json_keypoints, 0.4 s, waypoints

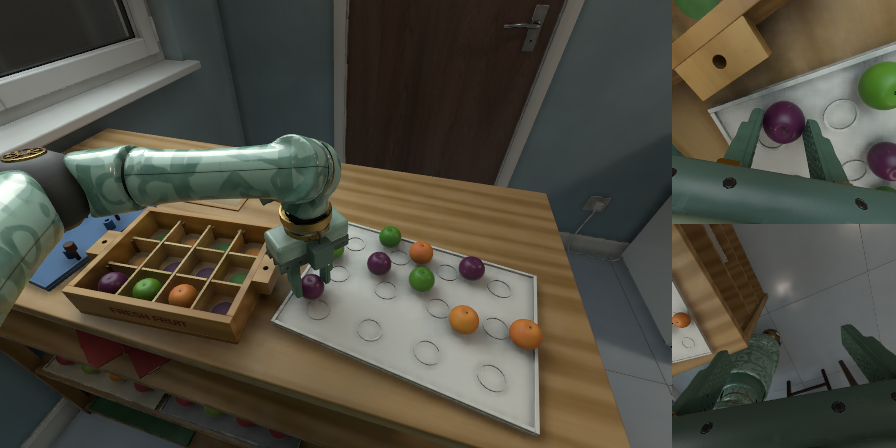R 542 -384 303, 0 0 -100, 0 -100 0, 110. L 480 220 40, 0 0 -100, 86 -51 0, 41. Base. Head 26 41. Camera 197 37 457, 68 33 -66, 44 -90 0
{"right": {"points": [542.2, -384.4, 422.9, 542.1, -319.3, 302.9, 542.1, -449.3, 302.9]}, "left": {"points": [480.9, 220.4, 160.1, 506.6, 204.7, 39.9, 454.0, 235.9, 40.2]}, "base": [0.0, 0.0, 0.000], "head": [0.455, 0.718]}

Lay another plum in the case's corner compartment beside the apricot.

{"right": {"points": [542.4, -384.5, 422.8, 542.4, -319.5, 302.8, 542.4, -449.5, 302.8]}, "left": {"points": [479.6, 221.2, 168.0, 505.3, 205.4, 48.3, 455.3, 235.2, 47.8]}, "base": [0.0, 0.4, 0.000]}
